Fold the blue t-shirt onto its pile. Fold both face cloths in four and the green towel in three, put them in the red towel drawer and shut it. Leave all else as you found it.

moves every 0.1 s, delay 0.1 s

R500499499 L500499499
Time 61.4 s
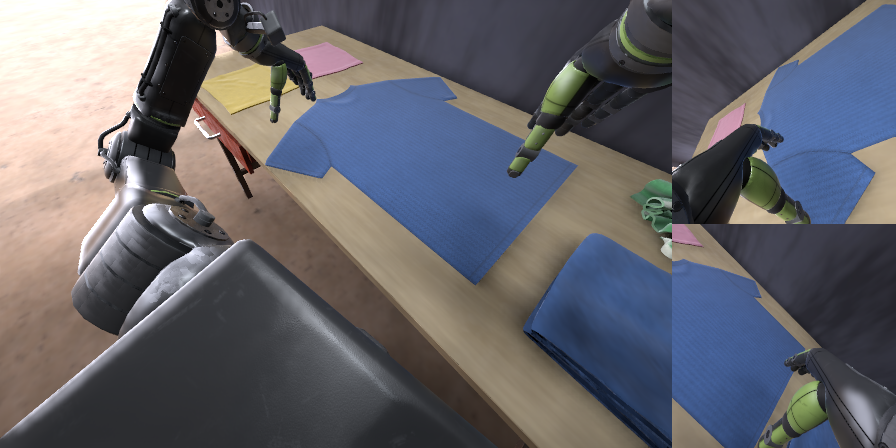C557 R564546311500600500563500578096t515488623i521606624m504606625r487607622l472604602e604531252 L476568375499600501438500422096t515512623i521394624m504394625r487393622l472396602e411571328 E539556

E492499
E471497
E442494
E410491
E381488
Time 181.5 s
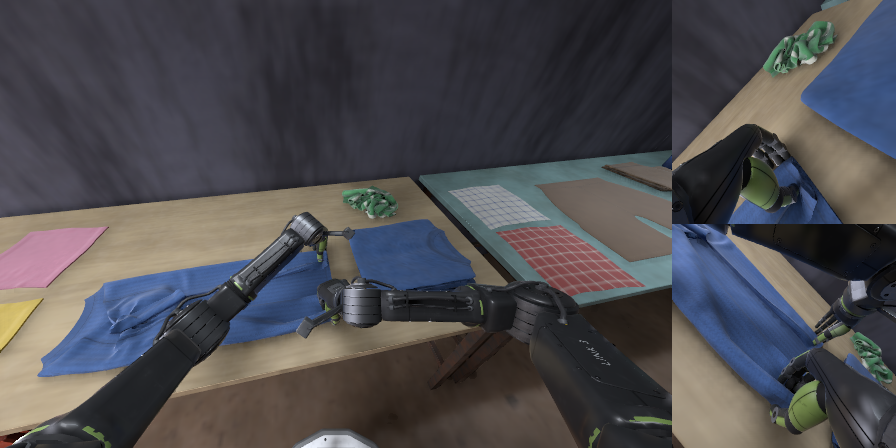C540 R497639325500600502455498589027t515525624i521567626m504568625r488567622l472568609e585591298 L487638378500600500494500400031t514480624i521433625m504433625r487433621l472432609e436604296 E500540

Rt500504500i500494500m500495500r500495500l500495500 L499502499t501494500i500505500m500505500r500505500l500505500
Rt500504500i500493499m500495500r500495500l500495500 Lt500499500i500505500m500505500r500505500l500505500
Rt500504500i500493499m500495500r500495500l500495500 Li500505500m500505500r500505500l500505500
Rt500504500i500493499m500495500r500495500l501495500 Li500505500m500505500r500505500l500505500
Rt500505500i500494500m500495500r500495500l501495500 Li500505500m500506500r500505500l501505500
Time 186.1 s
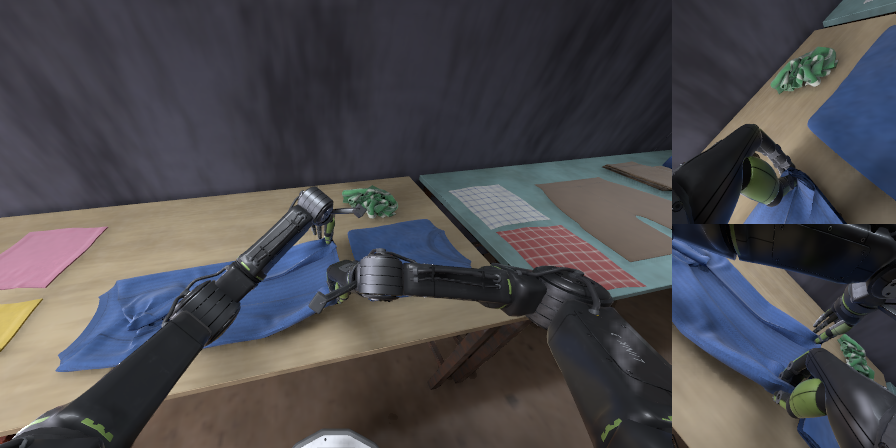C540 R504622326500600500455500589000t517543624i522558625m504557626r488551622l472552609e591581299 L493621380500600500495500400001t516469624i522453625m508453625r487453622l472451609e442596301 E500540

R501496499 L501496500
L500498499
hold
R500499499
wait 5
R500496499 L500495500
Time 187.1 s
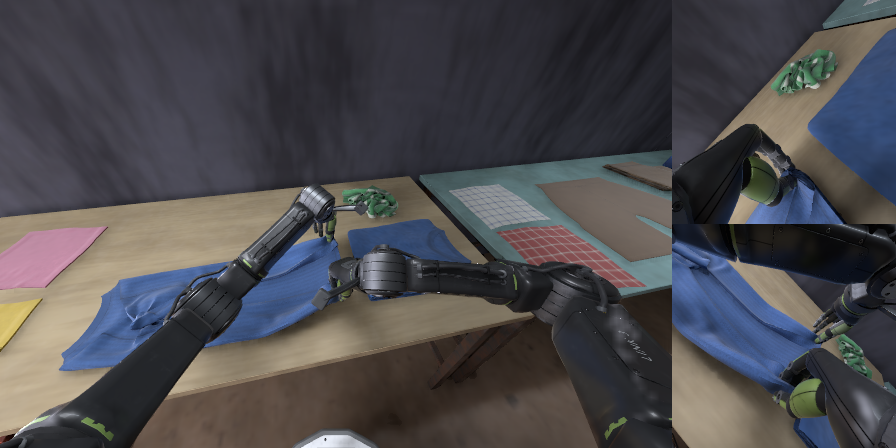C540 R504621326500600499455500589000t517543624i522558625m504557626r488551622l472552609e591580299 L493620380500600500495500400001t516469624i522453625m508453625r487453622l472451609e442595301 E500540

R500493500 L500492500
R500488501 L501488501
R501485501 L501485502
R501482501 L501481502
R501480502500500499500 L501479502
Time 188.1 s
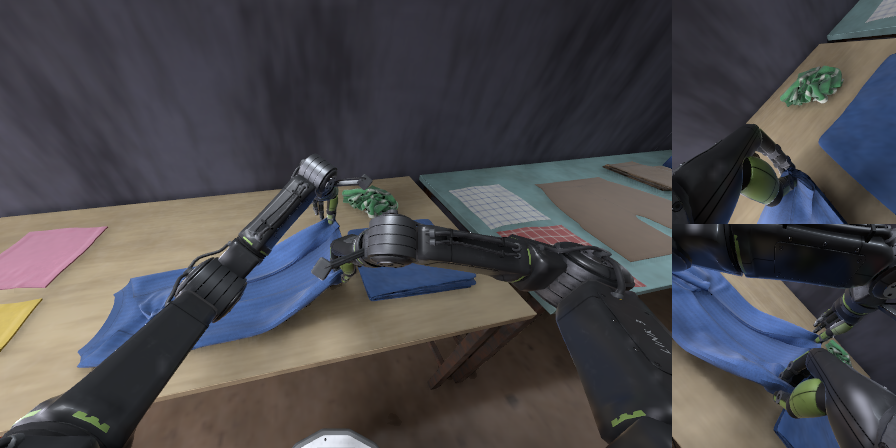C540 R506602329500600499455501589000t517543624i522558625m504557626r488551622l472552609e591571302 L495601383500600500494500400001t516469624i522453625m508453626r487453622l472451609e446585307 E500540

R501484501 L501483502
R500488501 L500487501
R500491500 L500490500
R500495499 L500495500
hold
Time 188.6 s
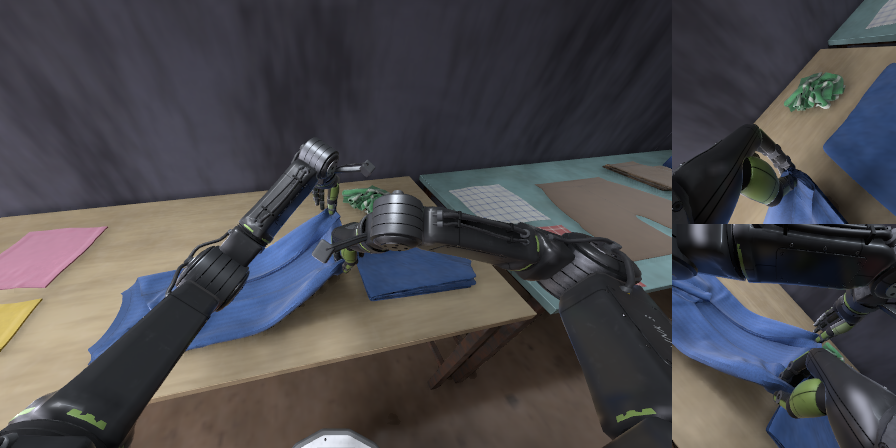C540 R506598330500600499455501589000t517543624i522558625m504557626r488551622l472552609e591568303 L495596384499600500494500400001t516469624i522453625m508453626r487453622l472451609e448581308 E500540

hold
R499499499
hold
B500499500
B502494500
B505485500
B508474500
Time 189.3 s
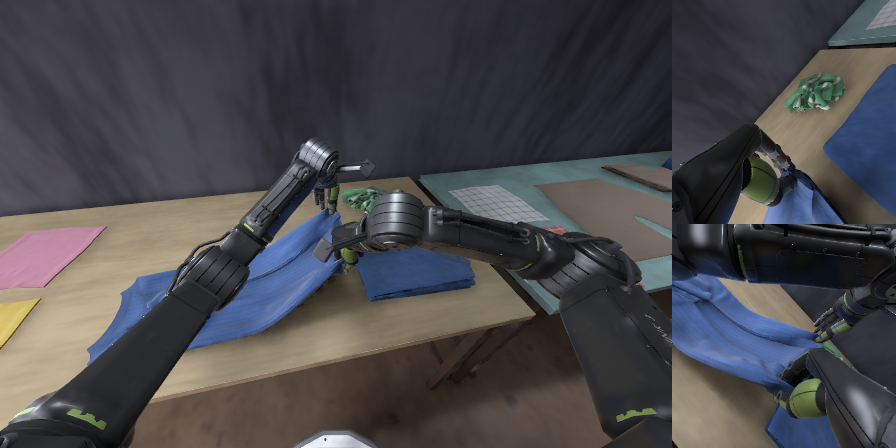C540 R506598330501600500455501589000t517543624i522558625m504557626r488551622l472552609e592568303 L496596384500600500494500400001t516469624i522453625m508453626r487453622l472451609e449581309 E500540

B510464500
B512456500
B515450500
B516446500
B517442500
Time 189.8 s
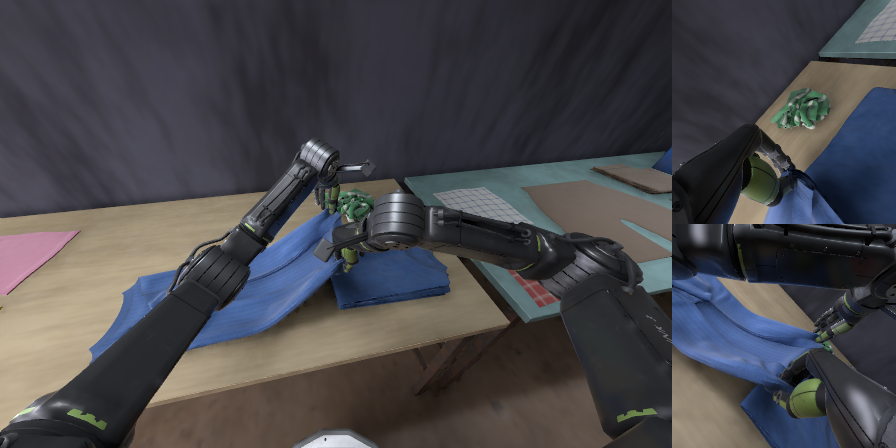C540 R506598330500600499455501589000t517543624i522558625m504557626r488551622l472552609e591568303 L495596384499600500494500400001t516469624i522453625m508453626r487453622l472451609e448581308 E500540

B518440500
B518441500
B516443500
B515447500
B514453500
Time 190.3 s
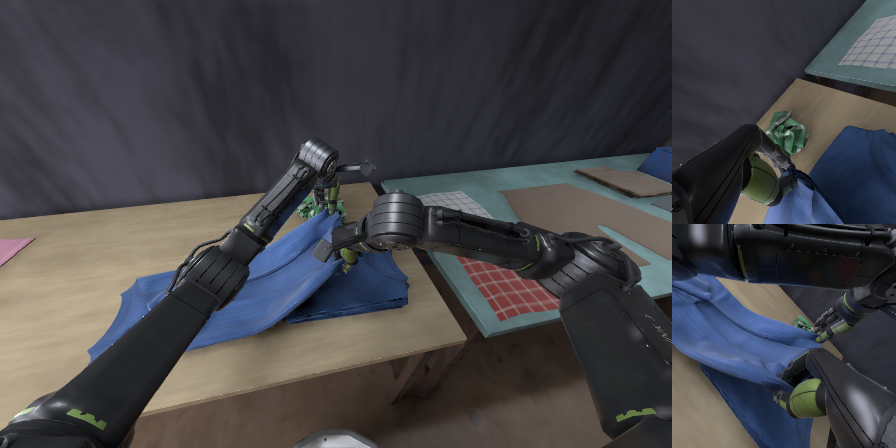C540 R506598330500600499455501589000t517543624i522558625m504557626r488551622l472552609e590568302 L495596384499600500494500400001t516469624i522453625m508453626r487453622l472451609e447581308 E500540

B512460499
B509469500
B506479500
L497498498 B503489500
hold
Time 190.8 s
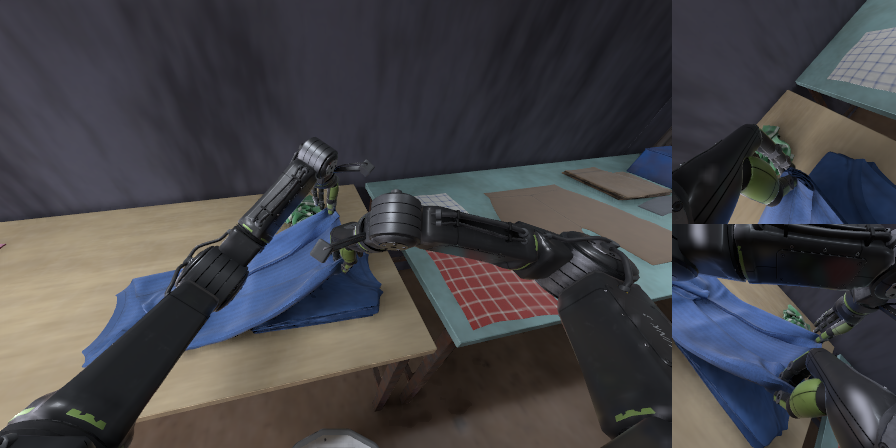C540 R505598329500600499455501589000t517543624i522558625m504557626r488551622l472552609e589568302 L494596384499600500494500400001t516469624i522453625m508453625r487453622l472451609e446581307 E500540

hold
hold
hold
hold
hold
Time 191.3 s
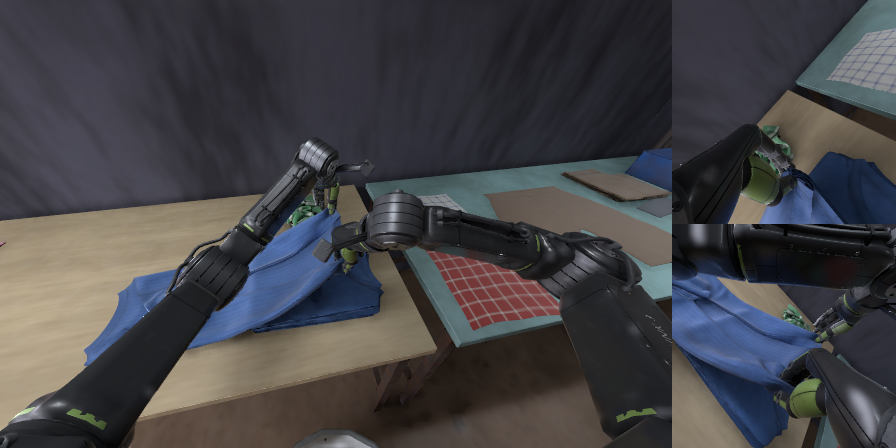C540 R506598330500600499455501589000t517543624i522558625m504557626r488551622l472552609e591568303 L495596384499600500494500400001t516469624i522453625m508453625r487453622l472451609e448581308 E500540

hold
hold
hold
hold
hold
R501501499 L501502499
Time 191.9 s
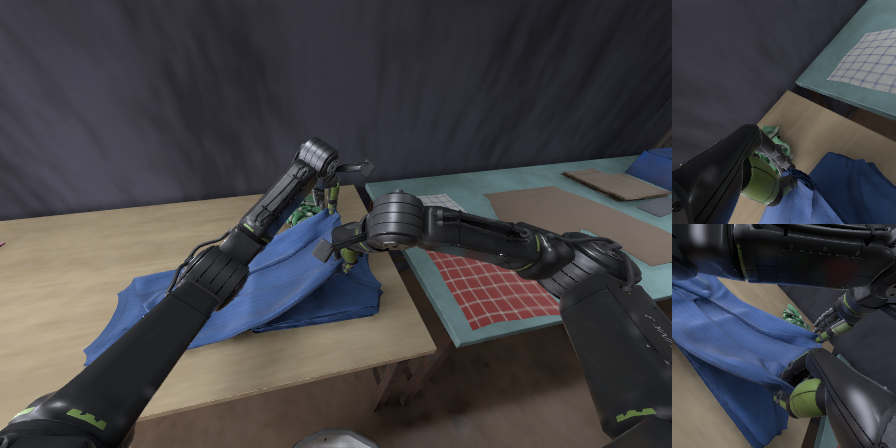C540 R506598330500600499455501589000t517543624i522558625m504557626r488551622l472552609e591568303 L495596384499600500494500400001t516469624i522453625m508453625r487453622l472451609e448581308 E500540

R503504499 L503504499
R505508500 L505507499
R507510500 L506510500
R508513500 L508513500
R509515500 L509514500e505501500
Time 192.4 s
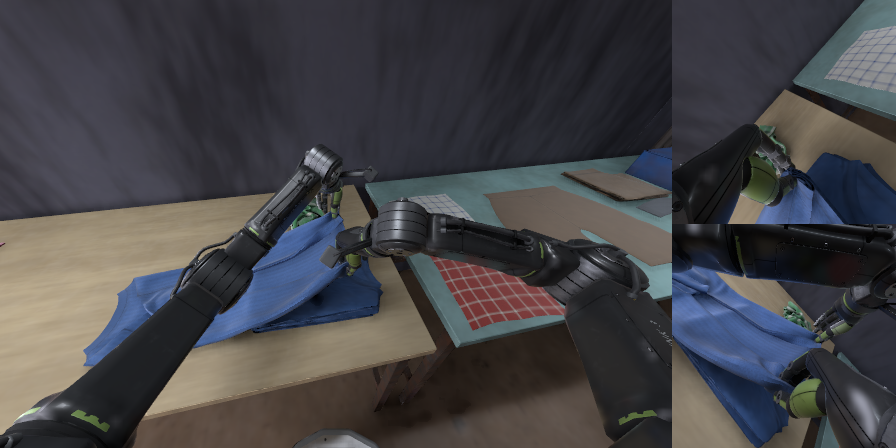C540 R510604330500600499455501589000t517543624i522558625m504557626r488551622l472552609e594571300 L499603384499600500494500400001t516469624i522453625m508453625r487453622l472451609e450583307 E500540

R510515500 L509515500e501499500
R510515500 L509515501e502499500
R509516501 L509515501500499499500e503498500
R508517501501500500500 L509515500e503498500
R508516501 L508515500e502498500
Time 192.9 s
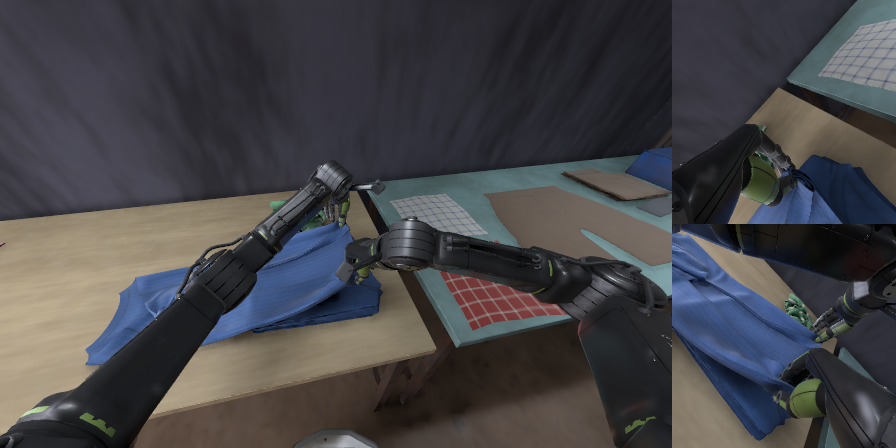C540 R515612331500600500455500589000t517543624i522558625m504557626r488551622l472552609e600575295 L504611385500600500495500400001t516469624i522453625m508453625r487453622l472451609e451582307 E500540

R507516500 L507516500e502498500
R507517500 L507516501e504496501
R507517500 L507517501e504495501
R506517501 L506517500e503497500
R505517500 L505516500e503498499
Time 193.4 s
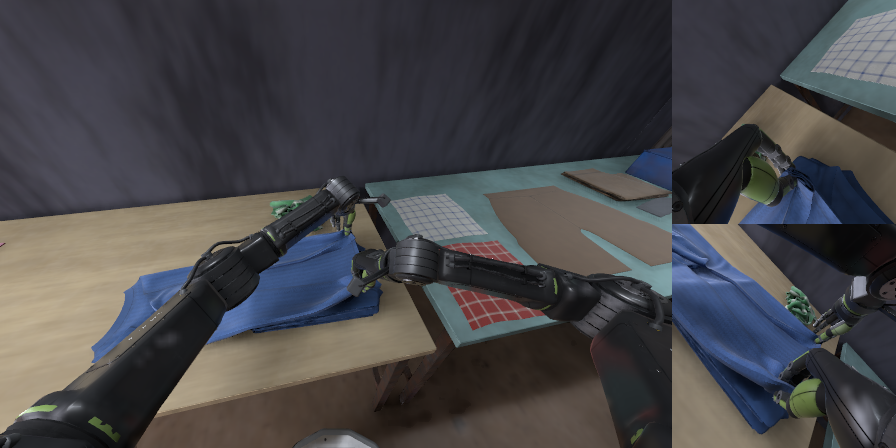C540 R519622332500600500455500589000t517543624i522558625m504557626r488551622l472552609e603580291 L508621386500600500495500400001t516469624i522453625m508453625r487453622l472451609e452581308 E500540

R503515500 L503514500501500500500e504500500
R502513499 L502512499e503500500
R501510499 L501510499e503499500
R501506499 L500506500e502498500
R500503500 L500503499
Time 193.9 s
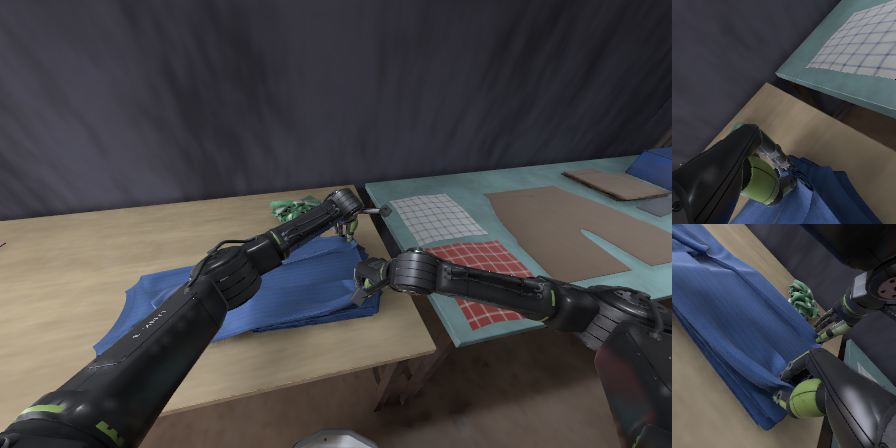C540 R520629332500600501455500589000t517543624i522558625m504556626r488551622l472552609e604582289 L509627387500600500495500400001t516469624i522453625m508453625r487453622l472451609e453580308 E500540

hold
R500502499499500500500
hold
hold
R500498499 L499497499500500499500
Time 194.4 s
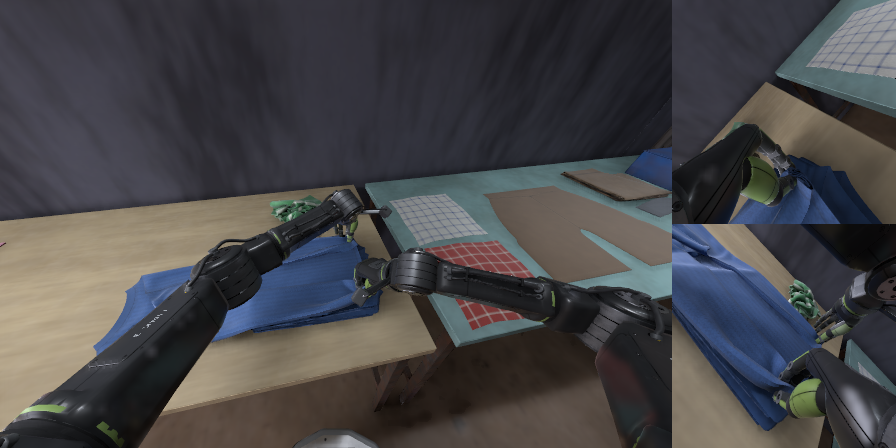C540 R520629333500600500455500589000t517543624i522558625m504556626r488551622l472552609e605582289 L509628387500600500495500400001t516469624i522453625m508453625r487453622l472451609e454580308 E500540

R500495499 L499494499
Le499495502
R500497499 L500497499
hold
hold
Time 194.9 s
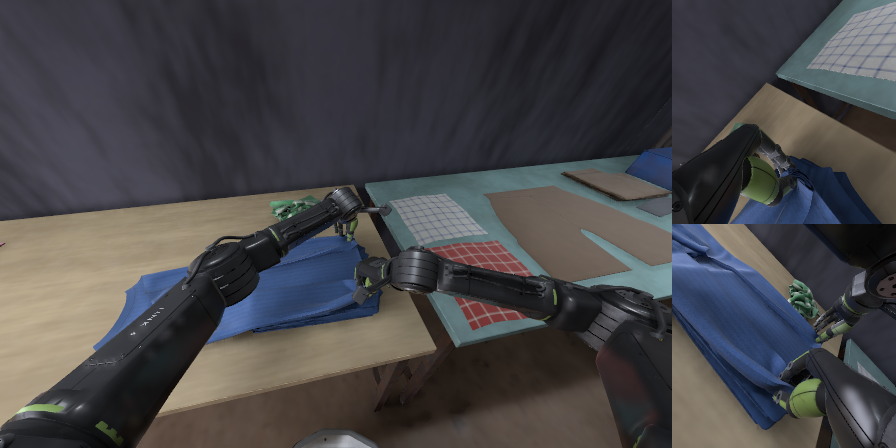C540 R520627332500600500455500589000t517543624i522558625m504556626r488551622l472552609e605582289 L509626387500600500495500400001t516469624i522453625m508453625r487453622l472451609e453578308 E500540

hold
hold
R498499499
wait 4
Rt501525488i498487495m500492496r500503500l500503501 Lt502472489i498512494m497506496r500496501l499496501
Rt499503497i498501499m500505499r500511500l499511501 Lt500490496i499494500m497491499r499483502l498486502
Rt498480501i499514500m500511499r500521500l499520500 Lt500508500i501478501m498478500r499475500l500475501
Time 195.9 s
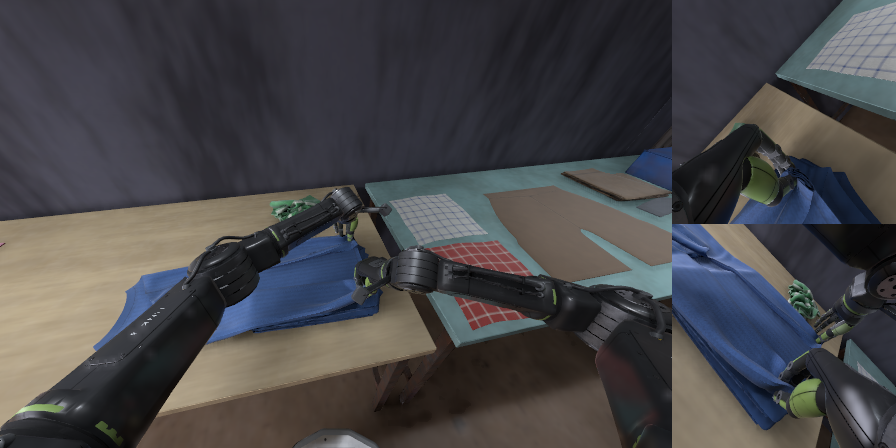C540 R520627332500600500455500589001t516543624i521559625m503558626r488554622l472556610e604582289 L510626387500600500495500400003t515468624i519450625m505450625r487447623l471446610e453578308 E500540

Rt498475501i500517500m501516499r500517500l500519499 Lt500514501i502478501m499479500r500478499
Rt499475500i500515500m500515499r500509499l501510500 Lt500517501i501481499m499485499l502489499
Rt500489499i500506500m500509500r500507500l501507499 Lt500509501i500489500m499490500r501494499l501494499
Rt500498499i500501500r500505500 Lt500502500i500495500m500495500
Rt500501500 Li500499500
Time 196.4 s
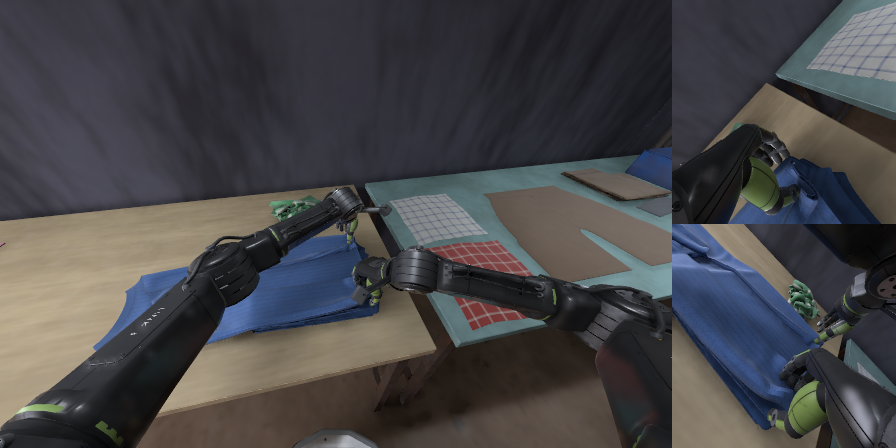C540 R520627332500600500455500589043t515517624i521576625m504575625r487574622l472576609e604582289 L510626387500600500495500400043t515483624i521424625m504425625r487424621l472423610e452578308 E500540

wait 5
L498498499
hold
hold
hold
R499494499 L499494499
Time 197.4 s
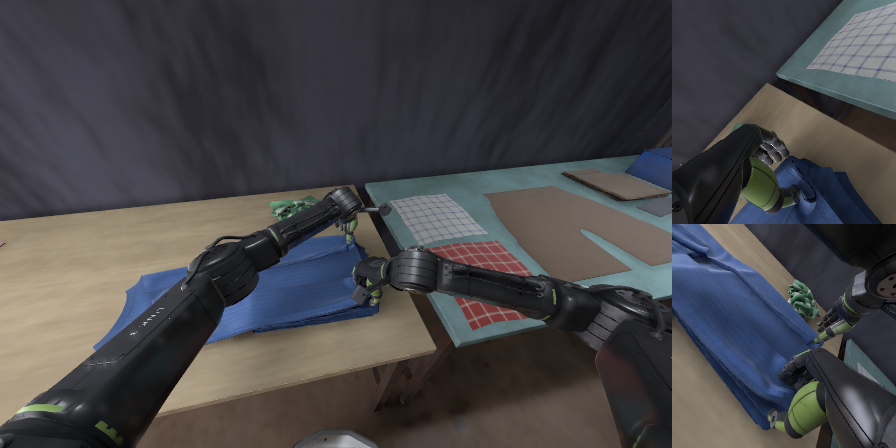C540 R520627332500600500455500589042t515518624i521575625m504576625r487575622l472577609e604582289 L509626387500600500495500400041t515482624i521425625m504425625r487424621l472423610e452578308 E500540

R499489499 L499489499e499492502
R498484499 L498484498
R496480499 L496480498
R491478498 L491479497
R486479496 L486479495
